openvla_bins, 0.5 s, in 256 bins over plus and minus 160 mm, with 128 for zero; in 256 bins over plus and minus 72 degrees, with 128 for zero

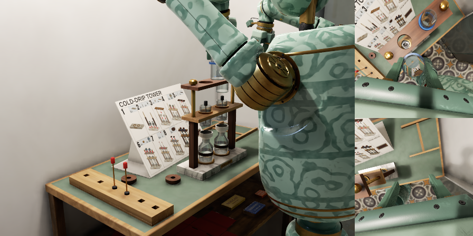R 339 -248 1523, -12 92 38, 65 -21 73, 71. L 133 -207 1199, 4 83 56, 100 0 -8, 49. Base. Camera 564, -2 -96 -27

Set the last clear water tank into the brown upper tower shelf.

128 128 128 128 128 128 165 105 123 168 132 115 124 91 128 128 128
